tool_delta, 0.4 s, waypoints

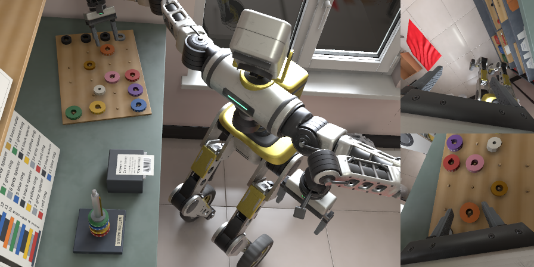R -241 1258 1414, 27 86 -44, -86 0 -52, 65. L 346 1038 578, 0 100 0, -72 0 69, 110. Base. Camera 1323, 7 78 62, 100 -9 0

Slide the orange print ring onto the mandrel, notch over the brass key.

R479500533499500499500 B500500500
